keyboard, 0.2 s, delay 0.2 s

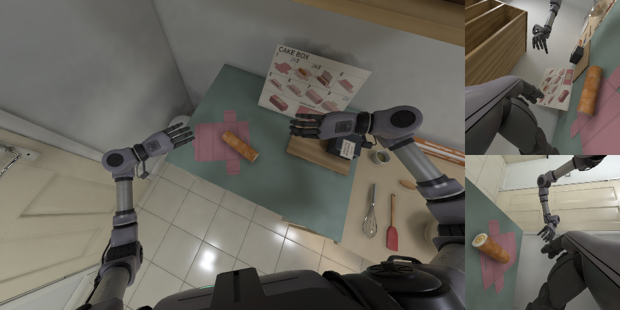R 258 479 278, -42 65 63, -88 -13 -46, 96, tips 15 -12 123, 26 105 124, 5 106 125, -16 106 122, -40 102 103. L -213 582 265, 35 69 63, -86 51 -8, 96, tips 15 12 123, 26 -105 124, 5 -106 125, -16 -106 122, -40 -102 103. Base. Head -9 71. Camera 771, 0 94 33, 100 0 0

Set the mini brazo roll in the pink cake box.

B -8 -5 2.1
